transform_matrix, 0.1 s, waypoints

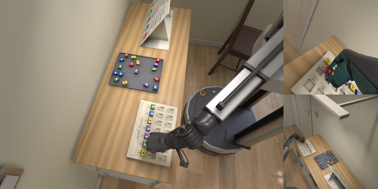R 485 603 63, 0 -1 -100, 97 25 0, 0, tips 15 33 121, 16 63 122, 7 33 70, -8 28 64, -17 31 57. Base. Camera 496 779 855, 14 -47 -87, -95 -31 1
matrix: -0.250 0.968 -0.001 0.485 0.968 0.250 -0.015 0.603 -0.014 -0.005 -1.000 0.063; gripper: 0.000; thumb: 0.015 0.033 0.121; index: 0.016 0.063 0.122; middle: 0.007 0.033 0.070; ring: -0.008 0.028 0.064; little: -0.017 0.031 0.057
base: 0.000 0.000 0.000

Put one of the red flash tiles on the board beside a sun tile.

matrix: -0.168 0.986 0.007 0.482 0.986 0.168 -0.013 0.612 -0.014 0.004 -1.000 0.057; thumb: 0.016 0.045 0.118; index: 0.017 0.051 0.119; ring: -0.008 0.028 0.062; little: -0.016 0.031 0.057
base: -0.001 0.000 0.000
